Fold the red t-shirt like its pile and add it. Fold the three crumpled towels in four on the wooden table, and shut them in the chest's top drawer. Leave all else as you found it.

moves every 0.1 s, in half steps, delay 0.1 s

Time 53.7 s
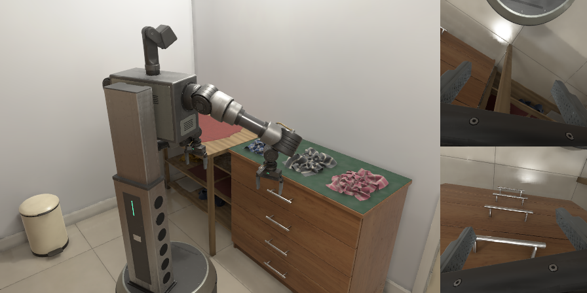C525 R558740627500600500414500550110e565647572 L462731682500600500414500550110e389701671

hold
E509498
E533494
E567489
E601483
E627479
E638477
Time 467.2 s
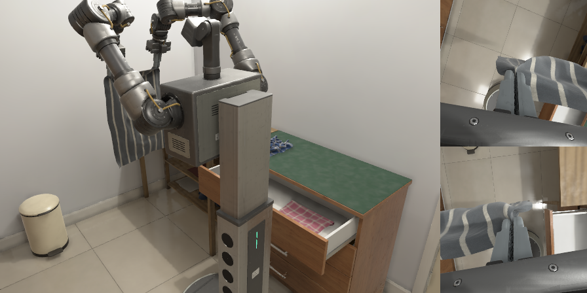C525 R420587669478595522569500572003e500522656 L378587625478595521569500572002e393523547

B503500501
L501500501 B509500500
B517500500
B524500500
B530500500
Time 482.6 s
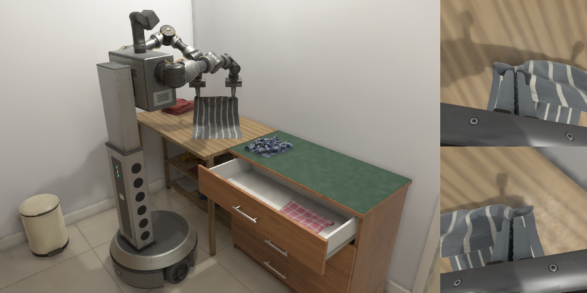C525 R520671830500595531600500499003e487599750 L459671831500595531600500499002e414569827

hold
hold
hold
hold
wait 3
R501506484 L498506484
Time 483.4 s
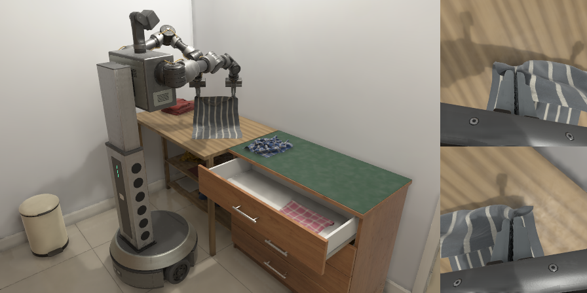C525 R521671830500595531600500499003e487599750 L460671831500595531600500499002e414569826

R501512467 L498512468
R502518449 L500518450
R502522441 L502522441
R500524436 L500526436
R500526439 L499528438
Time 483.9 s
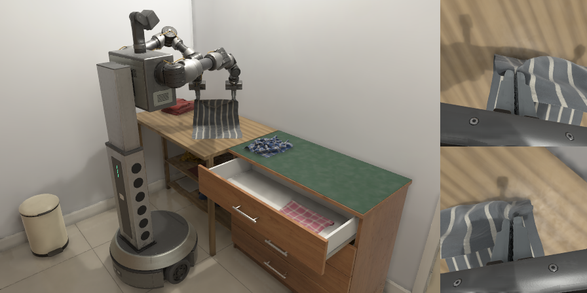C525 R521675822500595531600500499003e501592741 L460675822500595531600500499002e418571824

R497530442e556490448 L496530441499502501500
R497534442e544494454 L497534442
R499536443e542500454 L499536443
R500540442500500500500e537514458 L497540442
R502540443 L500538445
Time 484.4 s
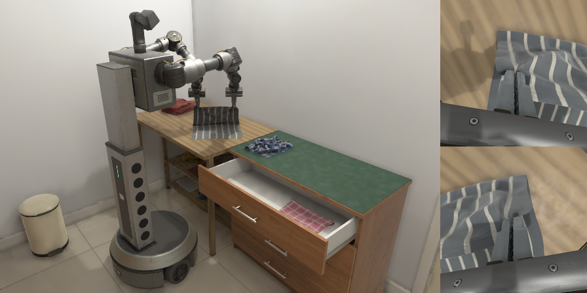C525 R520683807500595531600500499003e515590728 L459683807500595531600500498002e426578817

R500542445 L499542446
R499544449 L498542451
R498544451 L498544453
R499548452 L499548452
R502548455 L501548453
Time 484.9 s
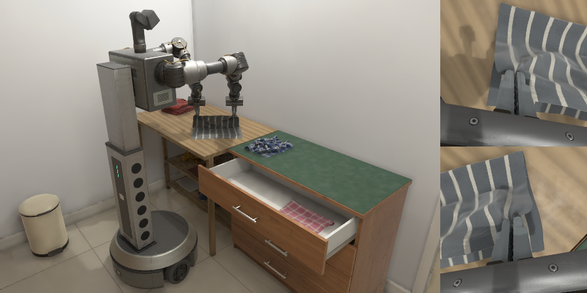C525 R520694793501595531600500499003e523595718 L459694793500595531600501498002e433587809

R502552455e519542469 L501550456e515562478
R501552459e518546464 L499552458
R499554460 L498554462
R499554463 L499554460
R499556463 L498556462500498500500
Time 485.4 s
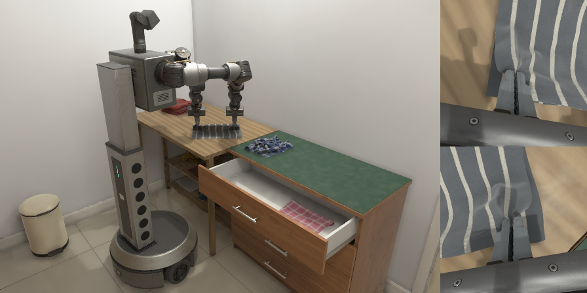C525 R521707782500595531600500499003e527605710 L459707782500595531600501498002e438601801

R501554467 L498554465e507560470
R501546476500498500500 L500544475e498558484
R500532486 L500532483e496542493
R501514493 L498516493
R499504496
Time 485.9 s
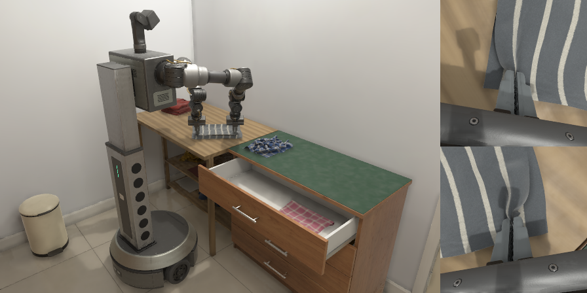C525 R521720775500595531600500500003e528613706 L459719775500595531600501499002e439615795

hold
R500500500
hold
L500500500
R500500500
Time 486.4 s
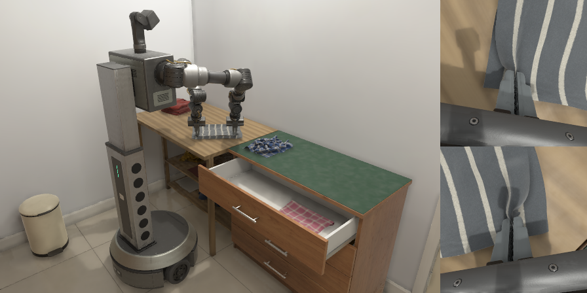C525 R520720774500595531600500500003e528614706 L459720774500595531600500499002e439616795

R497504500 L501506499
R493510499 L506512497501498499500
R490514499e498520493 L508514497
R490514499e498524493 L510512498
R489514497e498520493 L510512498
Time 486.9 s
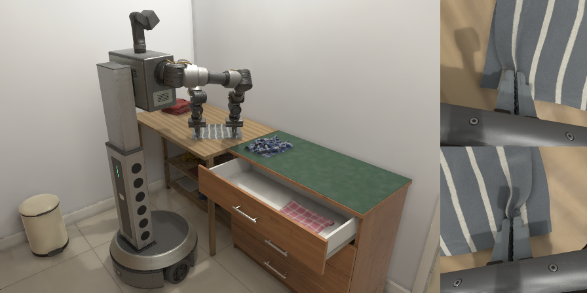C525 R519722774500595531600500500003e528616706 L460722774500595531600500500002e440617793

R489510497 L510512498e496518499
R492506500 L506508500
hold
hold
hold
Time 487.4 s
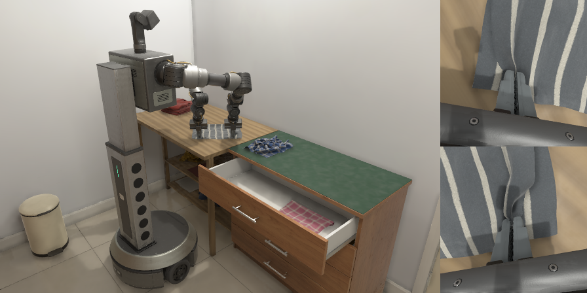C525 R517724774500595531600500500003e527619705 L462724774500595531600500500002e439620793

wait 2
L500500500
R500502500 L500502500
hold
L500502500
hold
L500502500
hold
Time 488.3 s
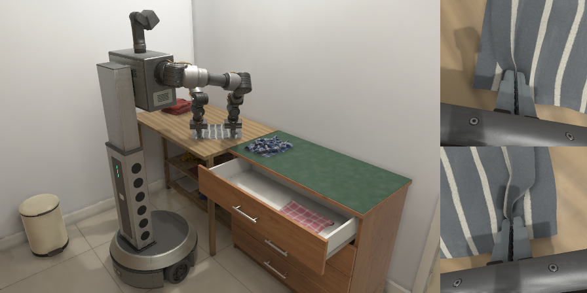C525 R517724774500595531600500500003e527619705 L462725774500595531600500500002e439620792

hold
R503502500500500500511 L497502500499500499512
R508502500 L492502500
R513502498500500500516 L489500500500500500517
R514500500 L486500500
R514500500499500499505 L486500500500500500507
R514500500 L486502500
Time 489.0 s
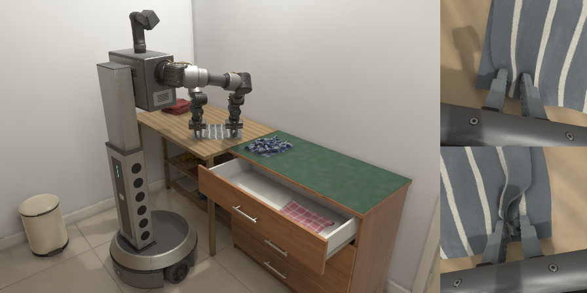C525 R519725774500595531600500500019e528619705 L460725774501595531600499500019e439621794

R513500501500500500505 L486502500500500500505
R513500501 L486500500
R514500500500500500505 L486500500499500501505
R514500500 L486500500
R511500500 L489502500500500500500
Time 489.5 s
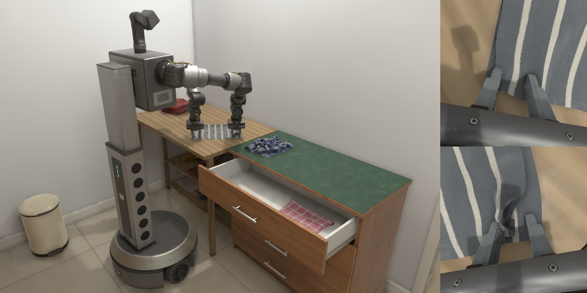C525 R523725774500595531600500500034e528618704 L457725774500595531600499500034e438621795

hold
hold
hold
hold
R499486501 L499486501
R499470501 L499470501
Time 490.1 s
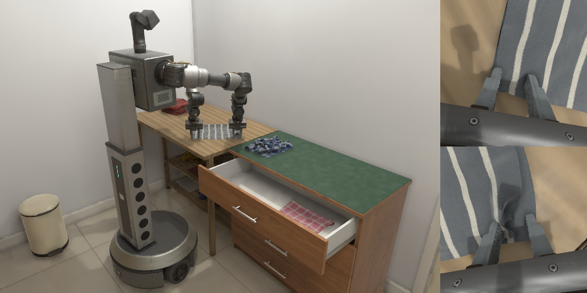C525 R524725774500595531600500500034e528618704 L455725774501595531600499500034e438621796

R500458500 L500460500
R500462500 L500462500
R500476500 L500476500
hold
hold
